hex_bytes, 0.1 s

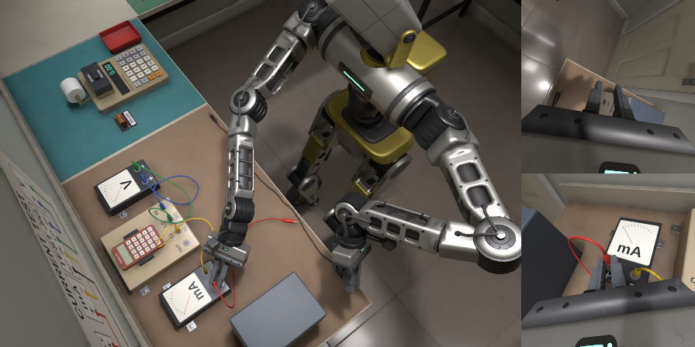R -103 1096 253, -31 65 -70, -91 0 40, 11. L 235 1007 224, 11 76 -64, -61 -46 -65, 22. Base. Camera 1182, 1 89 46, 100 -1 0

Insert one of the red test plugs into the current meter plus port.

7F37FC80A80181B800FF0800800800800800800CDF800800800
